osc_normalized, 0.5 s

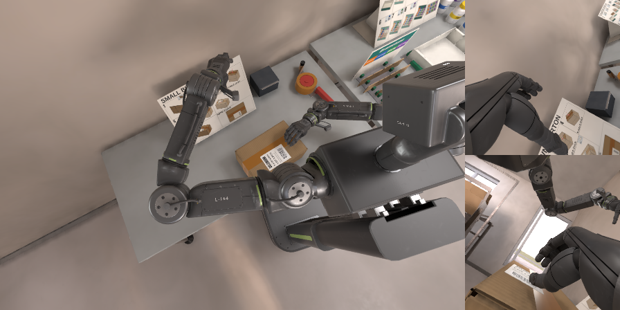R 279 67 162, -45 70 -55, -14 55 82, 18, tips 12 23 104, 17 53 105, 3 53 105, -11 53 102, -23 55 92. L 477 269 461, 30 -17 -94, -81 47 -34, 81, tips 13 10 103, 18 -89 104, 4 -89 105, -11 -90 102, -24 -88 86. Base. Camera 0 348 1061, 33 -2 -95, -29 -95 -8

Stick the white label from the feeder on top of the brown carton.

[0.005, -0.026, 0.079, 0.000, 0.000, 0.000, 0.62, 0.000, 0.000, 0.000, 0.000, 0.000, 0.000, 0.000, 0.000, 0.000, 0.000, 0.000, 0.000, 0.000, 0.000, 0.000, -0.001, -0.002, 0.001, 0.000, 0.000, 0.000, -1.00, 0.000, 0.000, 0.000, 0.000, 0.000, 0.000, 0.000, 0.000, 0.000, 0.000, 0.000, 0.000, 0.000, 0.000, 0.000, 0.000, 0.000, 0.000]
